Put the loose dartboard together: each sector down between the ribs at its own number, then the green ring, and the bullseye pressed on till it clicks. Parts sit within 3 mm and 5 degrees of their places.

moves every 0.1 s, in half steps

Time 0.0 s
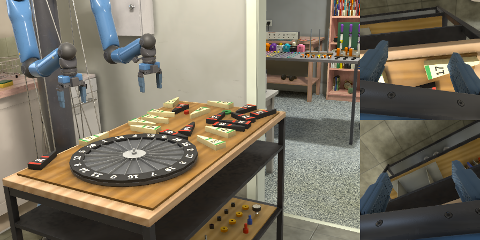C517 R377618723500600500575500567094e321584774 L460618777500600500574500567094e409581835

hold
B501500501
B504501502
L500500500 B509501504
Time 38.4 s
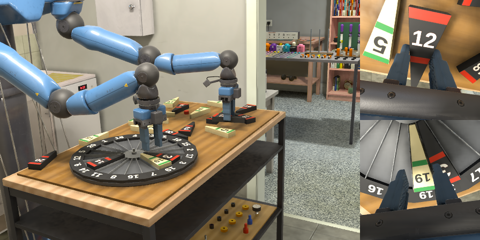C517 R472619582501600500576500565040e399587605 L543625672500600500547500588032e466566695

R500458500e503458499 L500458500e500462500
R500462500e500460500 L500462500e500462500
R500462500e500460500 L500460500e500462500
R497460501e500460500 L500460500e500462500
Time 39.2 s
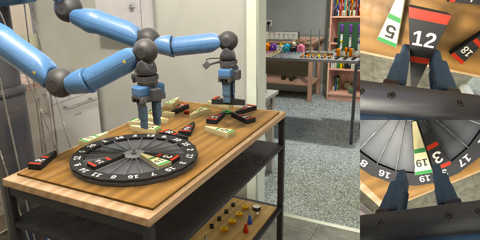C517 R472602582500600500576500565040e399569605 L543608672500600500547500588032e466548695

R499464502e500462500 L500464500e500466500
R499470502e500464500 L500470500e500464500
R498482499e497472501 L499482502e500470500
R498494499
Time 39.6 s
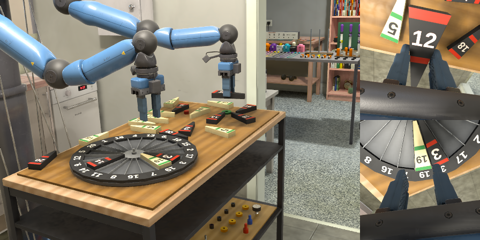C517 R472596582500600500576500565040e399562605 L543603673500600500547500588032e466541695

hold
hold
hold
hold
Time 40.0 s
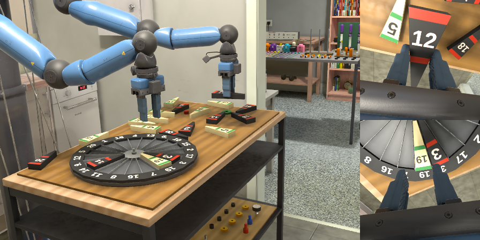C517 R472597582500600500576500565040e399562605 L543603673500600500547500588032e466540695

R493502492500508500500 L481500488500496500500
R488508480500516500500 L461504476500492500500
R482516469500520500500 L442510464500490500500
R477520461500522500500 L427510454500488500500
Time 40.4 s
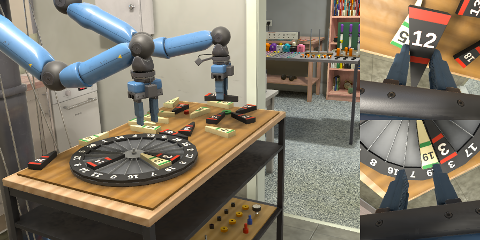C517 R469599577500600500583500555040e397563603 L533604666500600500541500591032e460552694

R474522455500522500500 L417514447500488500500
R473520452500522500500 L412514444500488500500
R473522452500524500500 L409514445500488500500
R473524452500524500500 L411516446499490502500
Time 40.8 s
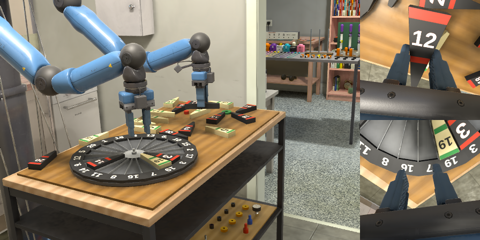C517 R463605566500600500592500539040e393566599 L514608654501600500532500595032e446568690

R473524452500524500500 L412516444501490503500
R473522452500522500500 L413514442501488503500
R473522452500522500500 L416514439500488500500
R471524451500524500500 L420516437500488500500
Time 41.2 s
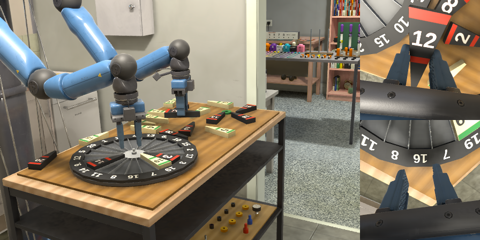C517 R457610556500600500597500522040e389567594 L495611641501600500524500597032e434576686

R473524452500524500500 L421516435499488502500
R473522452500522500500 L419514434499488502500
R473522452500522500500 L415514437500488500500
R473524452498524499500 L412516439500490500500
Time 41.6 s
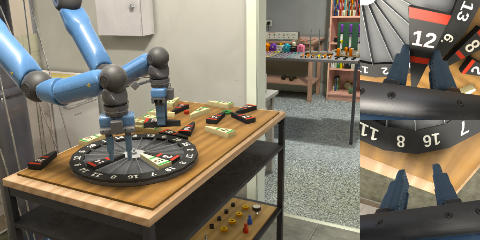C517 R451616545500600501600500505040e386568590 L476615627501600500515500599032e424580681

R473522452498524499500 L409514445499490502500
R473522452500522500500 L405514449499488502500
R473522452500522500500 L402514455498488499500
R474522453500524500500 L401516456500488500500
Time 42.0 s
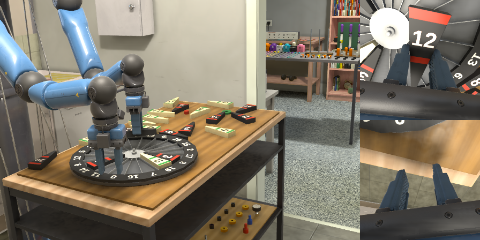C517 R445621534500600501599500487040e383567585 L455619615501600500506500600032e413584679

R475520456500524500500 L406516452499488502500
R477518461500522500500 L410514447499490502500
R483514471498520499500 L418514449500490500500
R490508479497516501500 L429516455500488500500
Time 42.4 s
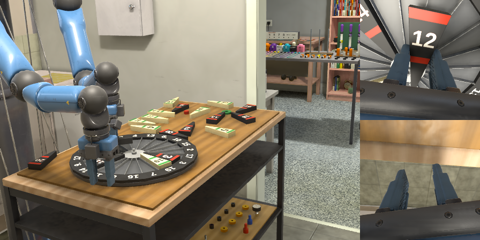C517 R441625526500600500596500470040e381566580 L436622604501600501497500600032e405584675

R494504490499510502500 L446520466499490502500
L463520476497492501500
L481512488
L495502497500498500500
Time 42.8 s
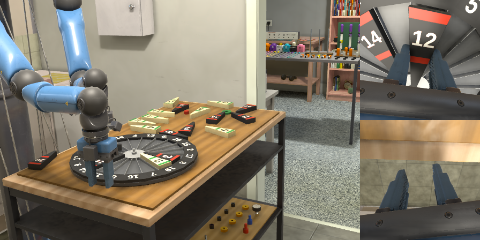C517 R440625526500600500595500468040e381565580 L429626600500600500492500600032e402584673

hold
hold
L501512503
L501524503
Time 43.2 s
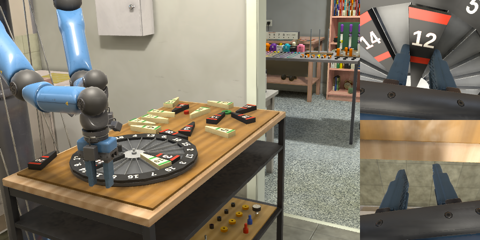C517 R440625526500600500595500468040e381565580 L429628600500600500491500600032e402584674

L499526502
L499520502
L500514500
L500508500500500500510
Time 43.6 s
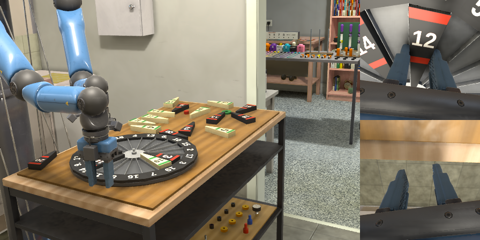C517 R440625526500600500595500468040e381565580 L429632600500600500492500600032e401584674

L500504500500500500507
hold
hold
hold
hold
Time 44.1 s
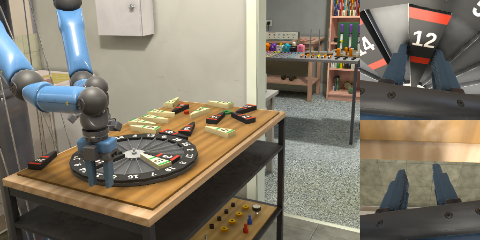C517 R440625526500600500595500468040e381565580 L429632600500600500492500600039e401584674

L500494500
L500474500
L499456502
L499468502
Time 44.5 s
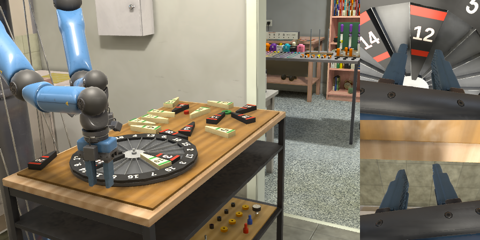C517 R440625526500600500595500468040e381565580 L429626600500600500492500600039e401584674

hold
L500498500
hold
B500501500
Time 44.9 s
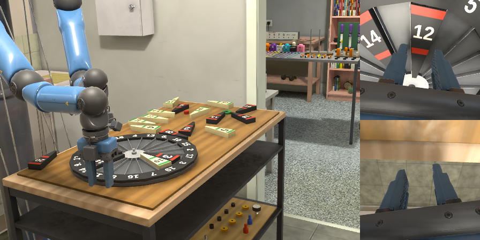C517 R440625526500600500595500468040e381565580 L429626600500600500492500600039e402584674

B500508500
B500521500
B500535500
B500547500
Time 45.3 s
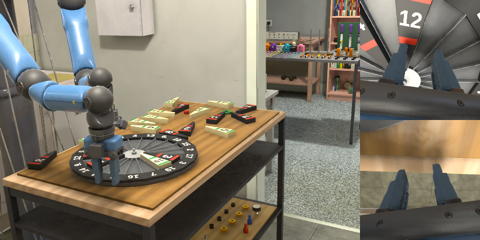C517 R445626534500600501595500468040e385565587 L434626608501600501492499600039e406584681

B501555500
B501558500
B500555500
B500549500
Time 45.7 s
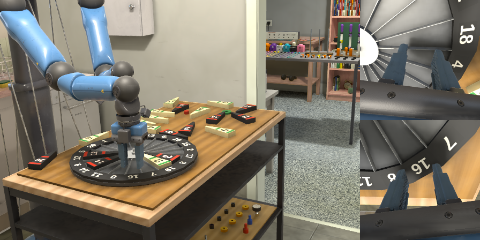C517 R460625558499600500595500468040e399565608 L448626632500600500491500600039e419584702

B501540500
B501528500
B500514500
hold
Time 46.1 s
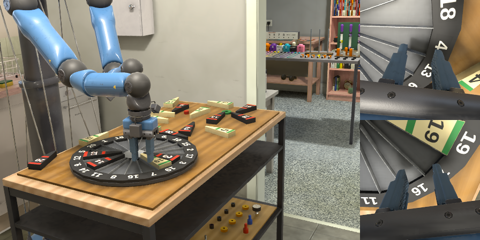C517 R465625567499600499595500468040e406565620 L454626641500600500492500600039e426584713

hold
hold
hold
hold
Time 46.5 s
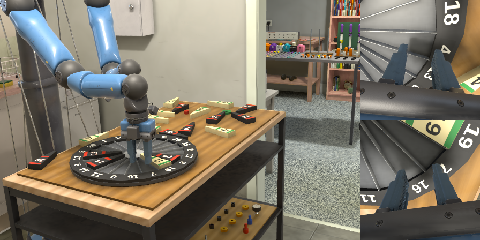C517 R464625565500600500595500468040e405565619 L452626639500600500492500600039e426584713

hold
hold
hold
hold
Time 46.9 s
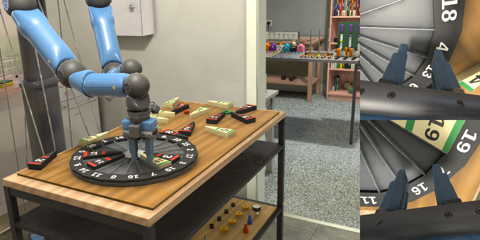C517 R465625566500600500595500468040e406565619 L453626640500600500491500600039e426584713

R499500502500500500503 L500500500500500500503
R505500516 L516500513500496500500
R512500533 L533498528500490500500
R519498550 L552498544500486500500
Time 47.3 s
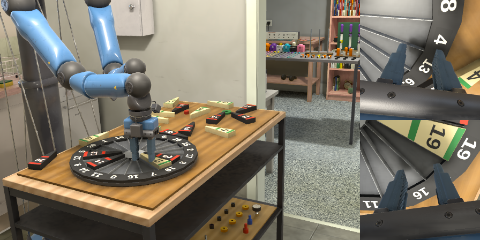C517 R466625570500600500595500468043e406567621 L458625644500600500487500599042e427585715

R522498563 L564500555500486500500
R524500573 L574500562500486500500
R524500575 L577498564500486500500
R526500576 L578500567500486500500
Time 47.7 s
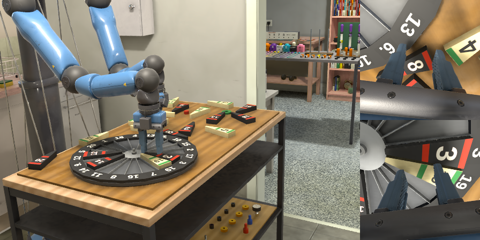C517 R472625586500600500595500468043e406572630 L475626658500600500476500597042e432587722

R527500579 L581500566501484498500
R527500579 L581498566501484498500
R527500579 L580498568500486500500
R528500577 L580500568500486500500
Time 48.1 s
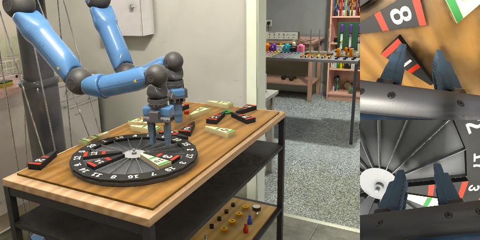C517 R478625604500600500595500468043e407575639 L493625673500600500465500594042e438587728

R528500577 L581500566501486498500
R525500578 L581498566501486498500
R525500578 L579498565500484500500
R528500577 L579500565500484500500
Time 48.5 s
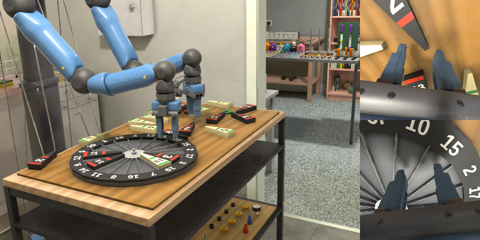C517 R484625621500600500595500468043e409576646 L511626687500600500454500589042e446586732

R528500577 L581498566501486498500
R525500578 L581498566501486498500
R525500578 L579498565500486500500
R528500577 L578500567500486500500
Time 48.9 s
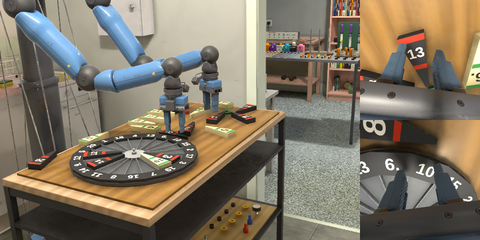C517 R490625638500600500595500468043e412576654 L529625702500600500444500583042e456581735

R528498577 L580500568501486498500
R527500579 L581498566501484498500
R527500579 L579498565501484498500
R528498577 L579498565500486500500
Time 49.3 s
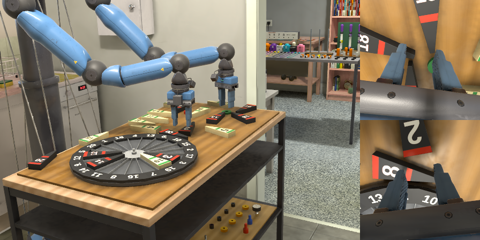C517 R497625656500600500595500468043e417573661 L547626717500600500435500576042e469573740

R526500576 L579498565500486500500
R523504570 L573502560501486498500
R521512560 L563510552501486498500
R517516547 L549516541500486496500
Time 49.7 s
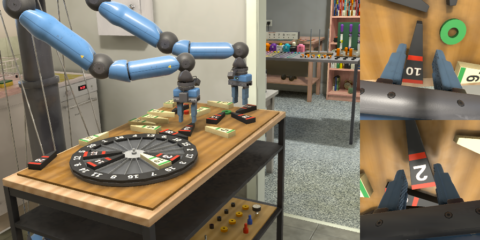C517 R502627670499600499595500468043e422568668 L562627730500600500427500568042e483558744

R510520532 L534518526499488493500
R504514518 L518514514
L505504503499498497500
hold
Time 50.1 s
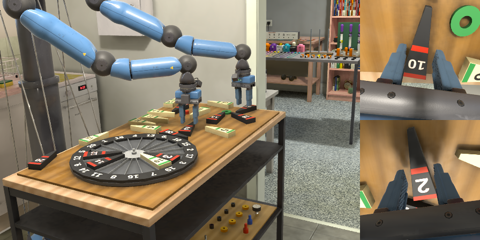C517 R503630674500600500595500468043e423565670 L566630732503600499424502565042e488551746

L498500499
hold
hold
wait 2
R501500503 L499498502
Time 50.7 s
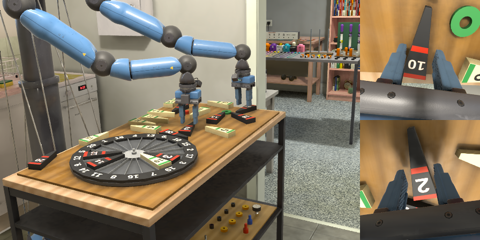C517 R503630674500600500595500468043e423565670 L566630732503600499424503565042e487551746

hold
hold
L500500500
hold
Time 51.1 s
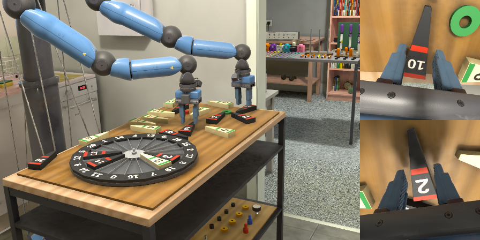C517 R503630674500600500595500468043e424565670 L566630732503600499424503565042e487551746

R498506499 L500506500499500497500
R499522497 L500520500499500493500
R499528497 L498528499500500491500
R498520499 L498522499
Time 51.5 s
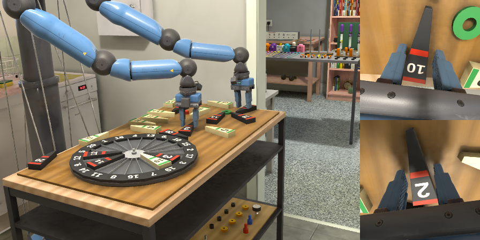C517 R503634674500600500595500468043e424565670 L566633732507600499425506565042e485556746

R497512501 L500514500
R500506500
hold
hold
